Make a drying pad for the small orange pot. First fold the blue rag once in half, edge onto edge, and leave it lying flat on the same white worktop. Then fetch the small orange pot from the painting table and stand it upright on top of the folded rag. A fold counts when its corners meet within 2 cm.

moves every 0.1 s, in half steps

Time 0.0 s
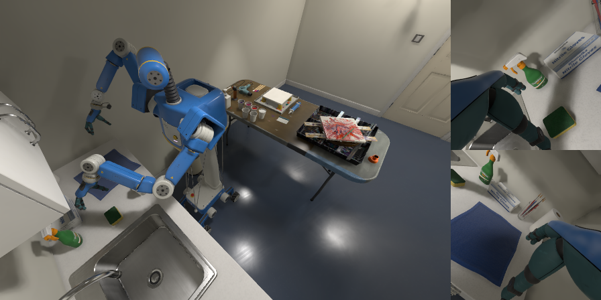C549 R284687458500600500436500423096t515488623i521606624m504606625e350589519 L328698340500600500564500577096t515512623i521394624m504394625e419686347

R504496500 L504496500
R504496498
R500496484498496502500
R498496462492490506500
R494494436486484510500e466518496 L502498500
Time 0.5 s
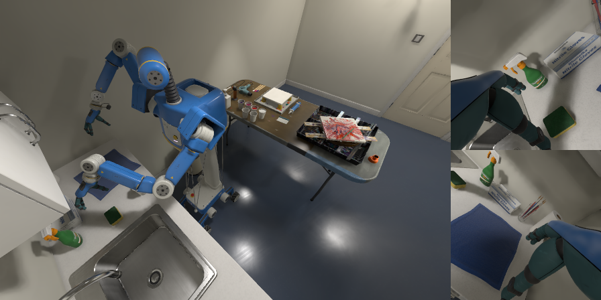C549 R284687455499600498438498422096t515488623i521606624m504606625e348590519 L328698340500600500564500577096t515512623i521394624m504394625e419685347

R491490410482480516500e454522492
R489486388476478520500e442530488
R491482370472476524500
R491476358466478526500 L504498500
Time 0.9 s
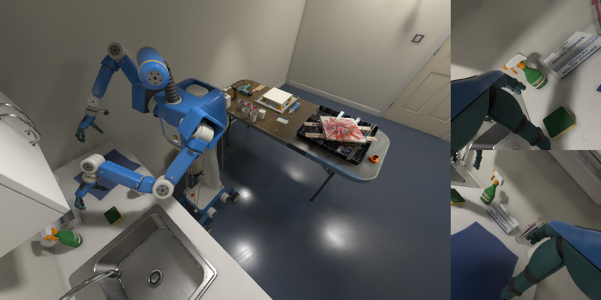C549 R281685438490598486449483416096t515488623i521606624m504606625e339595517 L328698340500600500564500577096t515512623i521394624m504394625e419685347

R493466354464484528500e424570488
R491458360462492528500e424582488
R487454372464502528500e428592490
R483454392468512524500
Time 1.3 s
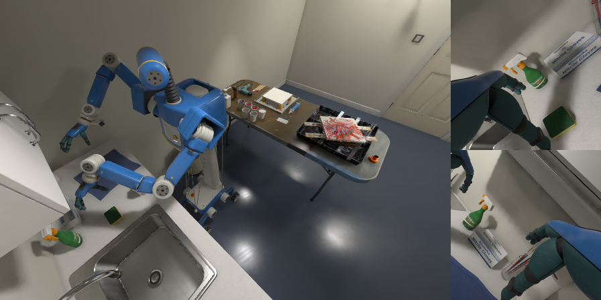C549 R278678407474588460463452420096t515488623i521606624m504606625e325609515 L328698340500600500564500577096t515512623i521394624m504394625e419685347

R477458416476522518500
R472466446484528510500e452624494
R468480476492532502500e464628494
R468500508504534494500e480628504
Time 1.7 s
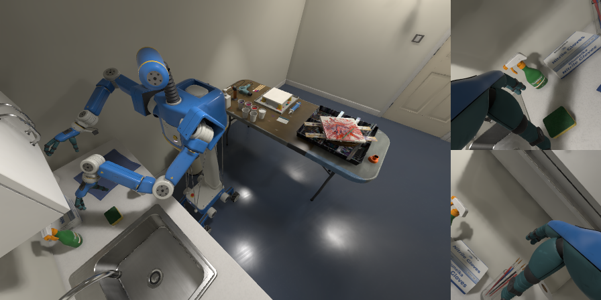C549 R272672395460580456454441434096t515488623i521606624m504606625e315631513 L328698340500600500564500577096t515512623i521394624m504394625e419686347

R472518534514532486500e492624504
R478538556524526478500e504618508
R488550570530518472500e512602506
R502558576534510468500e518592508
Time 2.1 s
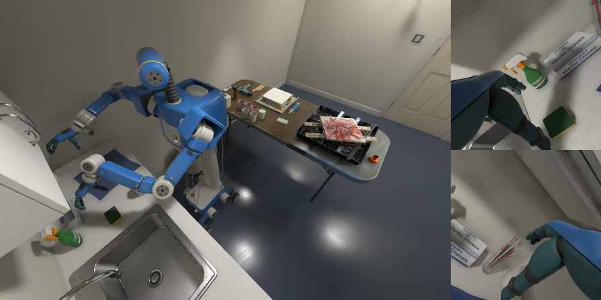C549 R267679404465590474436457437096t515488623i521606624m504606625e316653515 L328698340500600500564500577096t515512623i521394624m504394625e419686347

R516556574534500466500e520578506
R526552572532494466500e522568506
R534544562526488468500e522556506
R534534554520486474500e520546504
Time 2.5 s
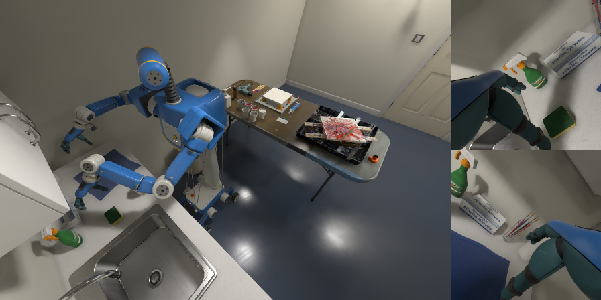C549 R271690419487599493431486429096t515488623i521606624m504606625e320666516 L328698340500600500564500577096t515512623i521394624m504394625e419685347

R530524544514486478500e518536504
R526516532510488484500e512526502
R518508520506492490500e506512500
R510502510e502506500
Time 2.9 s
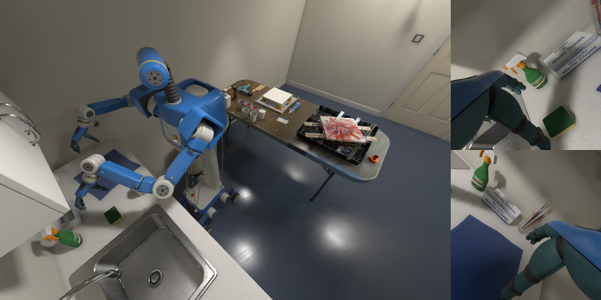C549 R276694426498600499436498423096t515488623i521606624m504606625e323672518 L328698340500600500564500577096t515512623i521394624m504394625e419686347

R506498504502500498500
hold
hold
hold
hold
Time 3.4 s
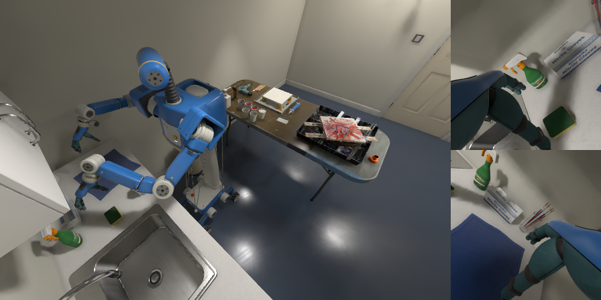C549 R276695426500600500436500423096t515488623i521606624m504606625e323672518 L328698340500600500564500577096t515512623i521394624m504394625e419686347

hold
R504494500
R506494500
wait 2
R504496500
hold
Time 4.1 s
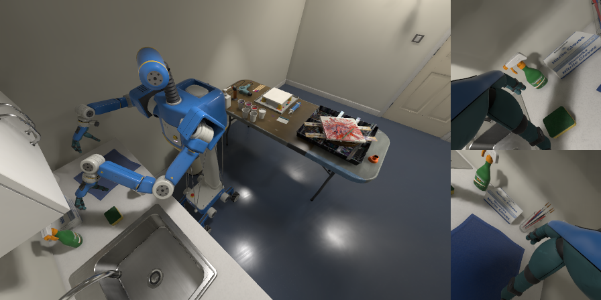C549 R277694426500600500436500423096t515488623i521606624m504606625e323672518 L328698340500600500564500577096t515512623i521394624m504394625e419686347

B500499499
B497492489
B491480472
B486468457
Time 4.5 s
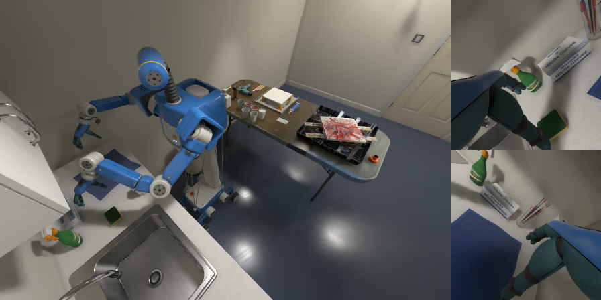C549 R276694433499600501434501425096t515488623i521606624m504606625e324672525 L324698344500600501567499574096t515512623i521394624m504394625e414686351

B484464452
R488504526496500498500 B486469459
B492481474
hold
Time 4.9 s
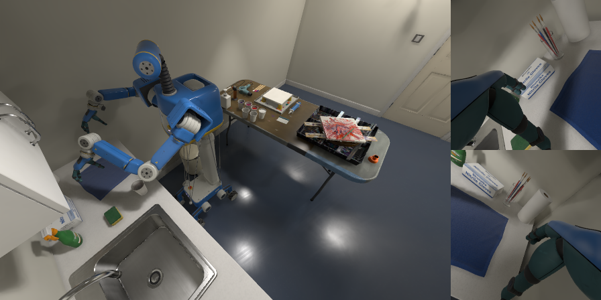C549 R265696472501600498425500433096t515488623i521606624m504606625e328672550 L303697378501600498575500566096t515512623i521394624m504394625e397685367

hold
R522484462
hold
hold
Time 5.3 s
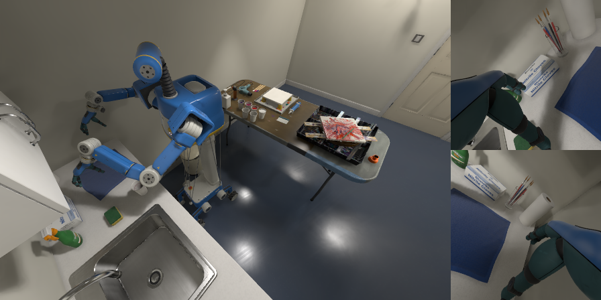C549 R270693463500600501426500433096t515488623i521606624m504606625e327672549 L308698370500600501575500566096t515512623i521394624m504394625e398686366

hold
hold
hold
hold
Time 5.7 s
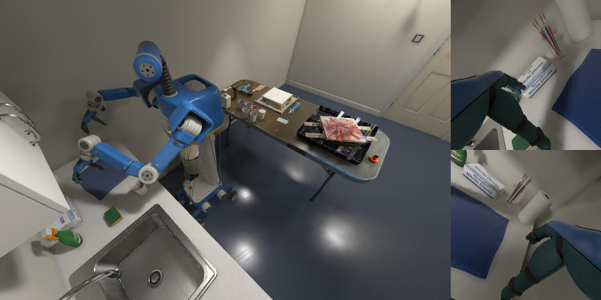C549 R267694467500600500425500433096t515488623i521606624m504606625e328672550 L305698374500600500575500566096t515512623i521394624m504394625e397686367

hold
R510492494 L510496494 B500500500
R508496498
R504502502
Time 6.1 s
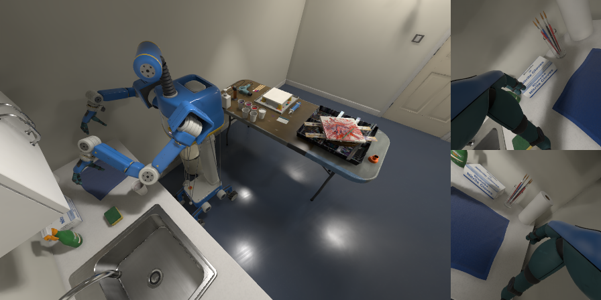C549 R268694466500600500425500433096t515488623i521606624m504606625e328672550 L306698373500600500575500566096t515512623i521394624m504394625e397686367

R500510504e498512498 L500496504e492502502
R500514502e498518498 Le490508500
R502520500e498526498 Le488512498
R504522498e498528498 L502494498e488512498
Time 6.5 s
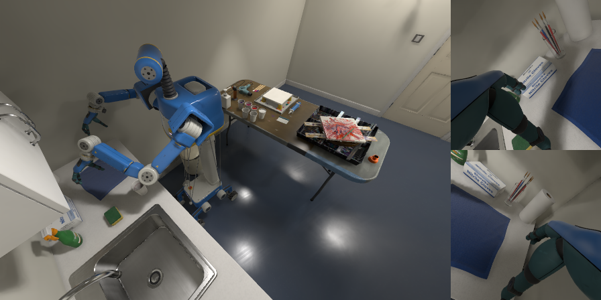C549 R268698467500600500425500433096t515488623i521606624m504606625e328675550 L305698374500600500575500566096t515512623i521394624m504394625e396687367

R504526498e498532498 Le488514498
R504530500e498536498 Le486516498
R504536500e498540498 Le484518498
R504540500e500544500 Le484518500
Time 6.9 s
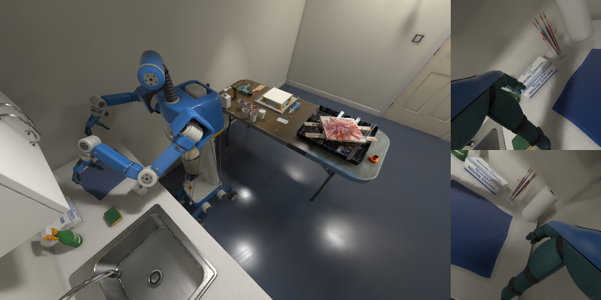C549 R268705467500600500425500433096t515488623i521606624m504606625e328682550 L306698373500600500575500566096t515512623i521394624m504394625e394690366

R502544500e500544498 Le484518500
R502544500e500546498 Le484516500
R504546500e500548500 Le484518500
R504546500e500548500 Le482516500
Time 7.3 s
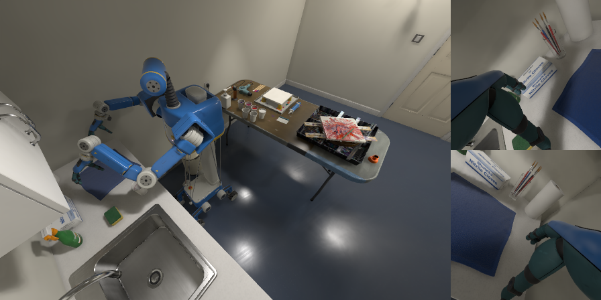C549 R268714467500600500425500433096t515488623i521606624m504606625e328690550 L305698373500600500575500566096t515512623i521394624m504394625e391694366

R504546500e500548500 Le484516500
R502546500e500548498 Le484516500
R504544500e500546498 Le484516500
R504542500e498546498 Le484516502
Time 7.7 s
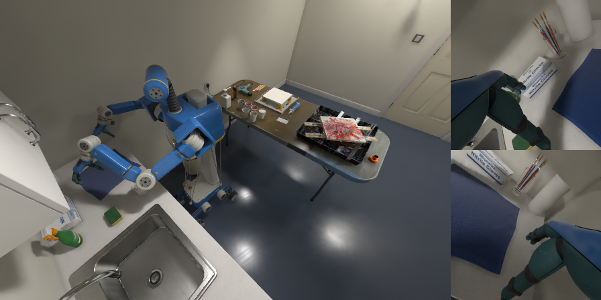C549 R268724467500600500425500433096t515488623i521606624m504606625e328700550 L305698373500600500575500566096t515512623i521394624m504394625e388698366

R504538500e498544498 Le484514502
R502534500e496542498 Le486514502
R502530500e496540498 Le486512502
R502526500e496534498 L504498500e490510502
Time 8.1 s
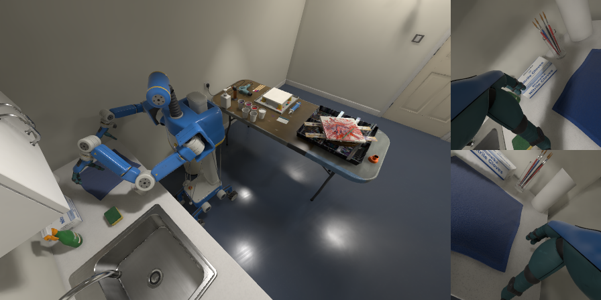C549 R268731467500600500425500433096t515488623i521606624m504606625e328708550 L305698373500600500575500566096t515512623i521394624m504394625e386700366

R504522500e498526498 L504498500e492508502
R504516500e500520500 Le494506502
R504512500e500514500
Re498508498
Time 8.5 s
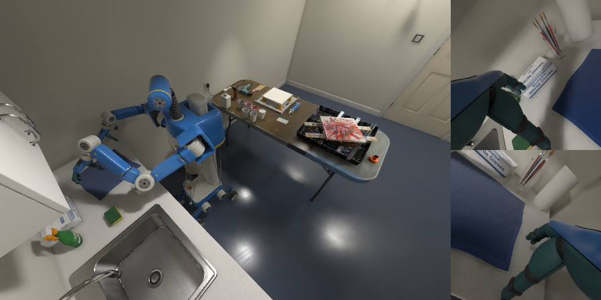C549 R268734467500600500425500433096t515488623i521606624m504606625e328712550 L305698373500600500575500566096t515512623i521394624m504394625e385702366

hold
hold
hold
Rt500510501i500490501m500489500 L512504516500498500500t500490501i500510501m500511500e502498496
R504498500t500512501i500488501m500488500 L520510534500494500500t500489501i500512501m500512500e506494488
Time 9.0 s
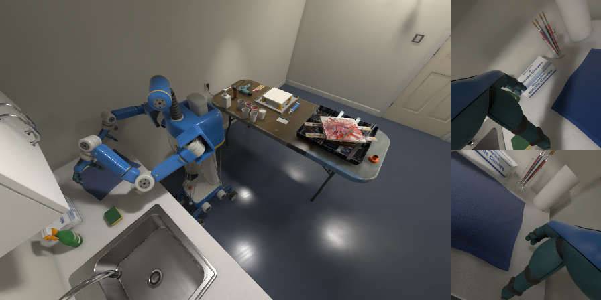C549 R268735467500600500425500433093t515493624i521600626m504601625e328712550 L306698375500600500574500567093t515507624i521400626m504399625e385702366

Rt500512501i500486501m500488500 L530518556500490500500t500488501i500514501m500512500e514472468
Rt500512500i500489500m500488500 L538524572500488502500t500488500i500511500m500512500e516450458
R506498498t500512500i500489500m500488500 L545530586500486500500t500488500i500511500m500512500e512434462
R506498498t500512500i500490500m500488500 L549536594502484500500t500488500i500510500m500512500e500432482
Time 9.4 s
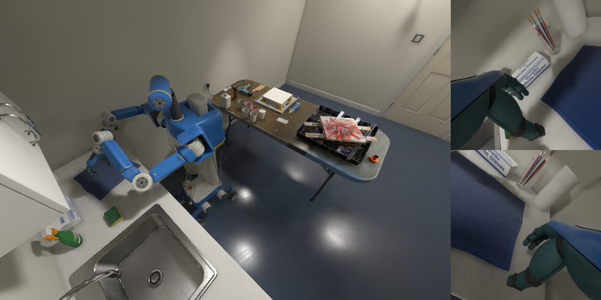C549 R268735467500600500425500433067t515506624i521587626m504588625e328712550 L312703387500600499570501572066t515494624i521413626m504412625e387694359

Rt500512500i500489500m500488500 L549540594502484500500t500488500i500511500m500512500e492438498
Rt500511500i500488500m500488500 L547546592502484500500t500489500i500512500m500512500e486446510
R504500500t500510500i500488500m500488500 L545552590500486500500t500490500i500512500m500512500e482456518
Rt500509500i500494500m500489500e500504500 L543558586502486500500t500491500i500506500m500510500e476462530
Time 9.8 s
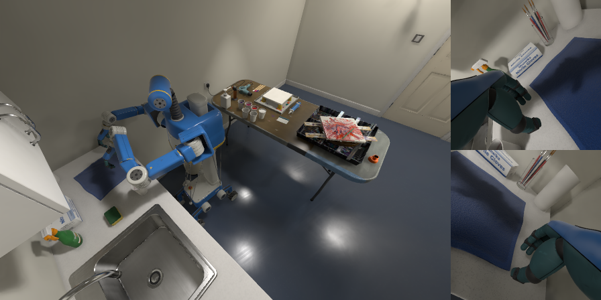C549 R268735466500600500425500433036t515520625i521571626m504572625e328713550 L322714407499600499561501579036t515480625i521429626m504429625e385684360

Rt500508500i500494500m500495500 L542566580502488500500t500491500i500506500m500505500e474466534
R504498500t500503500i500496500m500496500e500500500 L538574572502488498500t500497500i500504500m500504500e474466538
Rt500504500 L534576560500490498500t500496500e476470538
Rt500505499i500495499m500497499 L528572550t500496499i500505499m500503499e478474538
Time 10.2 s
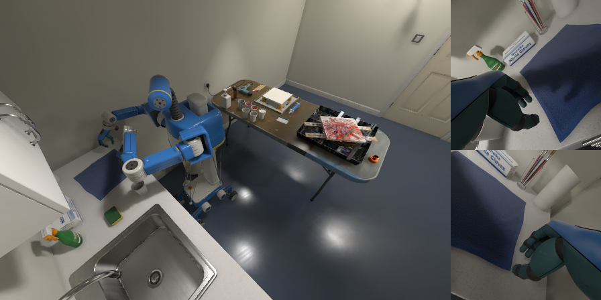C549 R268735466500600500425500433027t515525625i521567626m504567626e328712550 L327726419500600500555500583026t515475625i521433626m504433625e381677366

R504498498t500501500i500499500m500499500 L520556534500496500500t500499500i500501500m500501500e484476530
Rt500501500 L514540522t500499500e488478526
Rt500499500m500501500 L508520510m500499500e494484514
Ri500501500 L504506504502500500500i500499500
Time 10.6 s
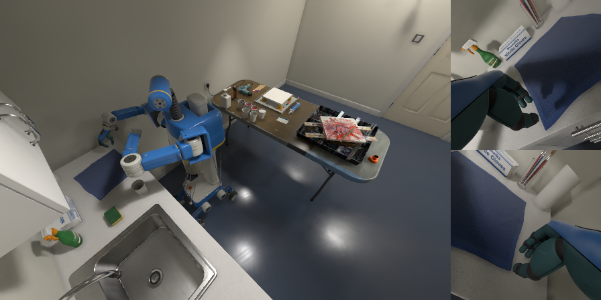C549 R269736466500600500425500433023t515528624i521566626m504566625e328713550 L330736424500600499554500584023t515473624i521434626m504434625e378673371

L502498500
hold
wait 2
L504496500
L506494500
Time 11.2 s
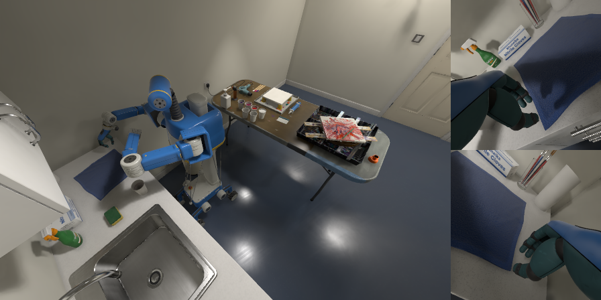C549 R269736466500600500425500433024t515527624i521566626m504566625e328713550 L330736424500600500554500584024t515472624i521434626m504434625e378673371

hold
hold
hold
R502500500 L502500500
R504514494 L502514504500498502500
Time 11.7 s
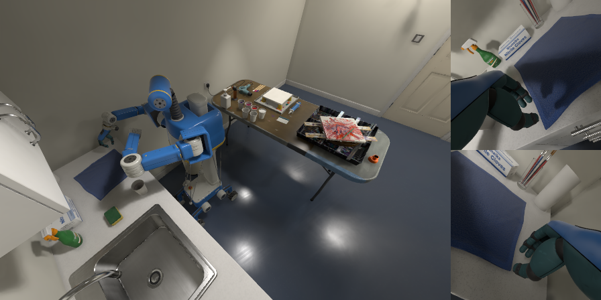C549 R269736466500600500425500433024t515527624i521566626m504566625e328713550 L330736424500600500554500584024t515472624i521434626m504434625e378673371

R506530486 L502532508
R508542482 L504544508
R506546484 L502548506500498500500
R506544490 L502544504
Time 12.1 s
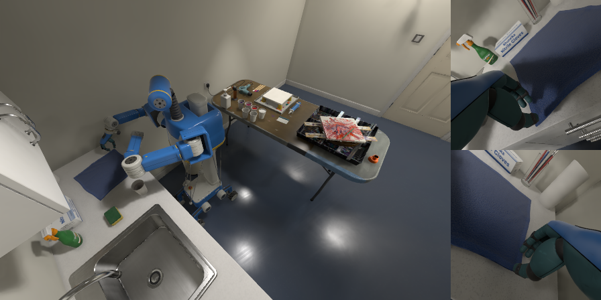C549 R269743464500600500425500433024t515527624i521566626m504566625e328716549 L330743426500600500553500585024t515472624i521434626m504434625e377677373

R504538496 L502538504
R504524500 L504524500
R504512500 L504512500
R504506500 L504504500
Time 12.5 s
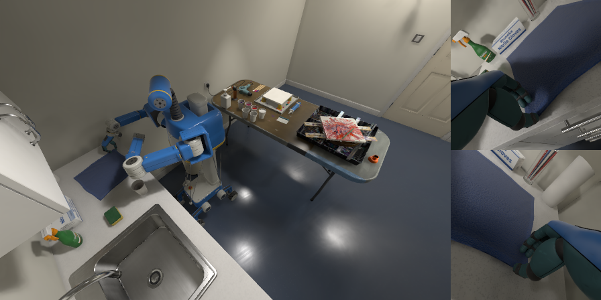C549 R269749463500600500425500433024t515527624i521566625m504566625e330719548 L330749426499600500552500585023t515472624i521434625m504434625e377681373

L504504500
L502504500t500501500
Lm500500501
Rm500501501
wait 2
Rt500504500i500495500m500496500 Lt500495500i500505500m500505500
Rm500495500
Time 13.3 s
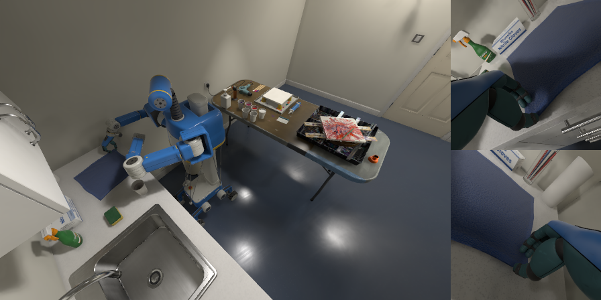C549 R269749463499600499425499433023t515528624i521566625m504566625e330719548 L330749426499600500552501585022t515472624i521434625m504435625e377681374

Rt500504500i500495500 Li500505500m500505500
Rt500504500i500494500m500495500 Lt500495500i500506500m500505500
Ri500495500m500496500 Li500505500m500505500
Rt500504500i500494500m500496500 Lt500496500i500506500m500505500
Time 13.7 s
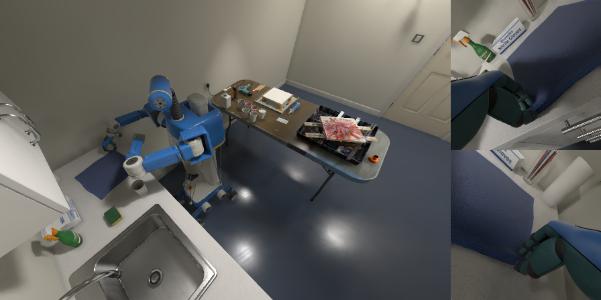C549 R269749463499600499425499433012t515533624i521559626m504559625e330719548 L330749426499600500552501585010t515466624i521441626m504442625e377681374

Rt500504500i500494500m500496500 Lt500495500i500506500m500505500
Rt500504500i500494500m500496500 Li500506500m500504500
Rt500504500i500494499m500496500 Lt500495500i500506500m500504501
Rt500504500i500493499m500496500 Lt500494500i500507499m500505500
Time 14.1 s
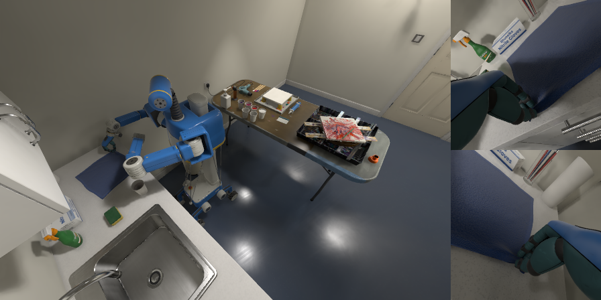C549 R270749463499600499425499433003t516536624i521553626m504555625e330719548 L330749426499600500552501585002t515464625i521446626m504446625e377681374

Rt499505500i500494499m500496501 Lt500493499i500502499m500505500
Rt499506500i500499500m500496501 Lt500496499m500506500
Rt500502499m500495500 Lt500489496i499508497m500503498
R502504502t500505499i500496499m500499500 Lt501477492i499515494m500506496
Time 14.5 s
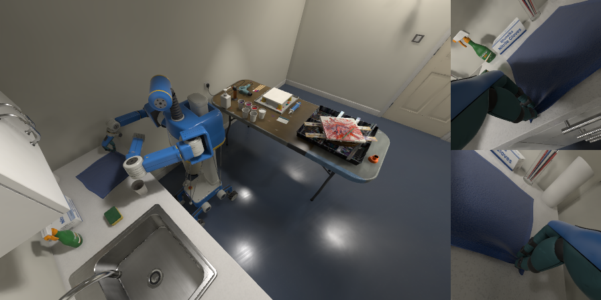C549 R270748463500600499425499433000t515536626i521552626m504551626e330719548 L330748426499600500552501585001t515465626i521448626m504450626e377681374

Rt501517494i499488495m500496497 Lt503466485i498521490m500509494
Rt503528489i498482492m501493496 L502502500t503463483i497522489
R502506502t504535484i497477489m501490494 Lm501509495
L504504500
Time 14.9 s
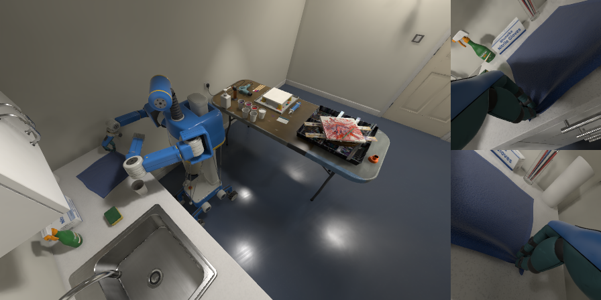C549 R270749463500600500425500433000t515538625i522550626m505550625e330719548 L330749426499600500552500585000t514463625i522450626m502451625e377681374

R502504500 L504504498
hold
hold
hold
R496488492e500502500 L498486490e500476500
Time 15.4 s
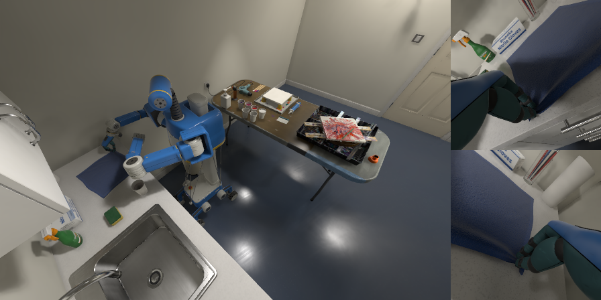C549 R270749463500600500425500433000t515538625i521550625m506550625e330719548 L330749426499600500552500585000t514463625i522449626m503450625e377681373

R490468482502498500500e476486486 L492468482e502450496
R480446466 L482446466e510438486
R474432454500498500500 L476434456
R468426444500498500500 L470428446
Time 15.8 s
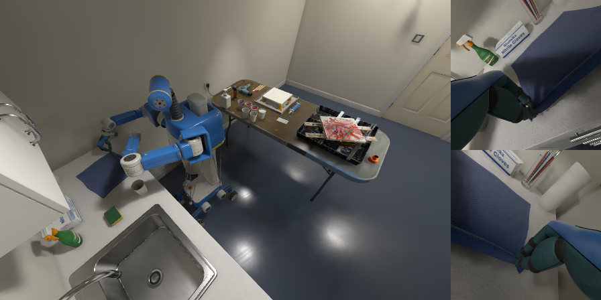C549 R267743459500600500426500433000t515538625i521550625m506550625e323715543 L327742422500600500552500585000t514463625i522449626m503450625e379672371

R466428440 L466432440
R464432438 L464436438
R462434436 L464438438
R460440434 L462442436
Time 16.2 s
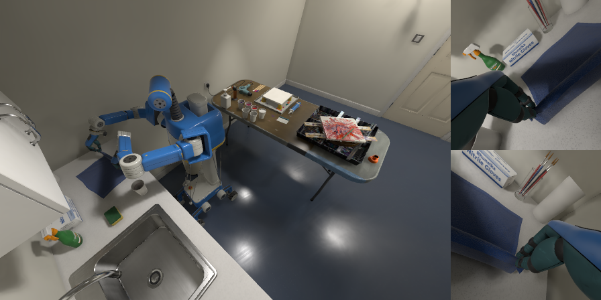C549 R260730447500600501427501432000t515538625i521550625m506550625e311710531 L320730411500600500552500585000t514463625i522449626m503450625e383666365

R458450432 L462452434
R458474430 L460474432e512488486
R458500430 L460498434
R466516444 L468512446498500500500
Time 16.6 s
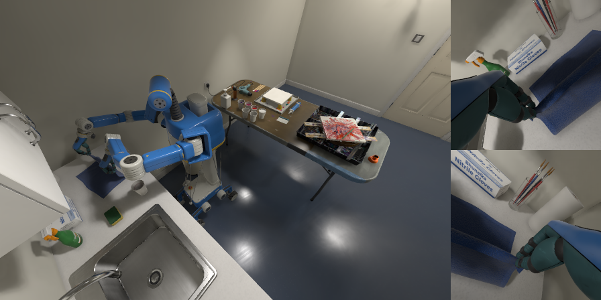C549 R250723432501600501427501432000t515538625i521550625m506550625e304707515 L311723396500600500552500585000t514463625i522449626m503450625e386663361

R476520462 L480518464
R490512482 L492512484
hold
hold
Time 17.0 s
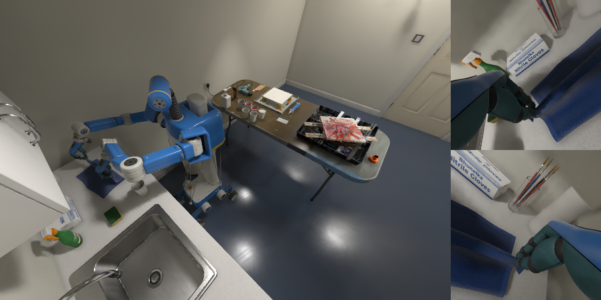C549 R246726427501600501427501432000t515538625i521550625m506550625e303708510 L308726391500600500552500585000t514463625i522449626m503450625e386665360

hold
hold
R502498500
hold
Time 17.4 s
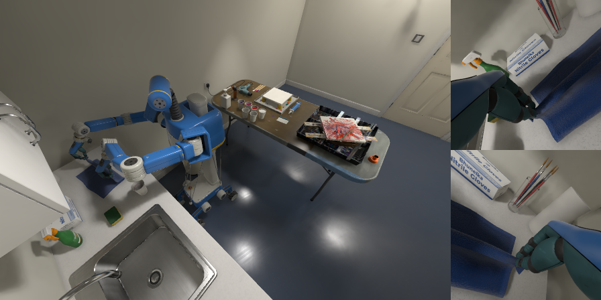C549 R247726427500600500427501432000t515538625i521550625m506550625e303708510 L308726392500600499552500585000t514463625i522449626m503450625e386665360

hold
hold
R496508488 L496510488
R488524474 L488524474
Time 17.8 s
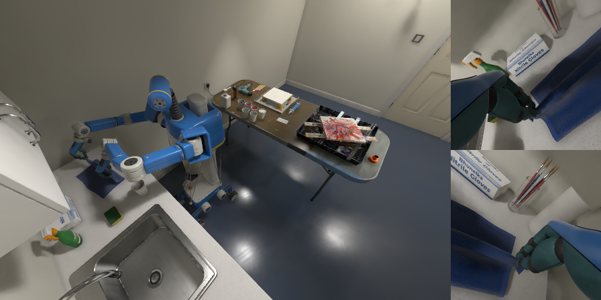C549 R247726427500600500427500432000t515538625i521550625m506550625e303709510 L308726392500600499552501585000t514463625i522449626m503450625e386665360

R480538462 L480538460
R476542458 L476544454502500500500
R476542458498502502500 L476546454
R478544458 L476546456
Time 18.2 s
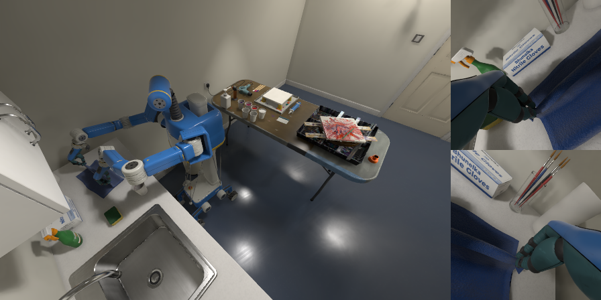C549 R242735419500600500426501432000t515538625i521550625m506550625e302711502 L303735383501600500552499585000t514463625i522449626m503450625e386671359

R478542458 L476544456e496528502
R478542460 L478542456e494528504
R480536464 L480538460500500502500e496522504
R484530470 L484532470e494524506
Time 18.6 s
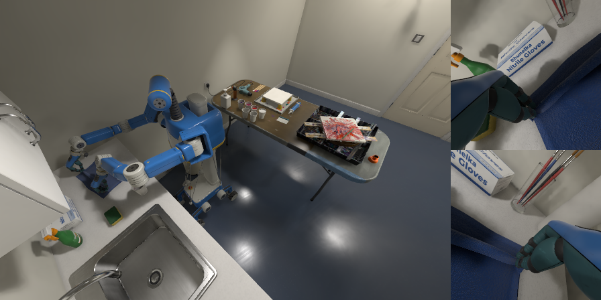C549 R237744411500600500426500433000t515538625i521549625m506550625e302713494 L298744375501600500552499585000t514463625i522449626m503450625e385676359

R492514482 L492516482
hold
hold
hold
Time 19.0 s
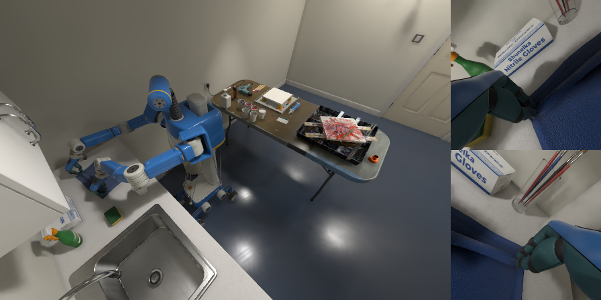C549 R236746409500600500426500433000t515538625i521549625m506550625e303714491 L297746373500600500552500585000t514463625i522449626m503450625e385678360

hold
R502498500t503527488i498484493m499496497 Lt504471488i498517493m501504498
Rt501501499i500510502m499517503 Lt501498499i500491502m500483503
Rt500468501i500534503m498541502 Lt501531501i500468503m500459503
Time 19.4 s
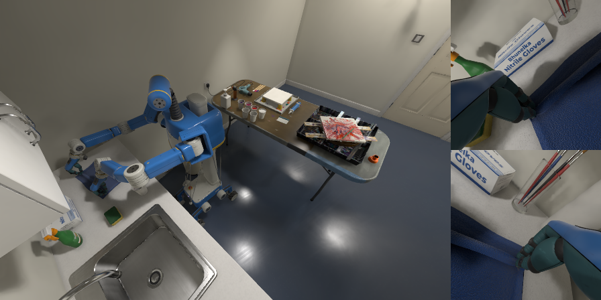C549 R236746409500600500426500433000t514538625i520550626m505552625e303714491 L297746373500600500552500585000t514462625i520448626m503447625e385678360

Rt501458500i501545501m499544501 Lt501543499i501457500m501457501
R502496500t501456498i500543498 Lt501543498i500463498m501469498
Rt501468495i500524497m499517498 Lt500523497i500477496m501484497
Rt501479494i500515496
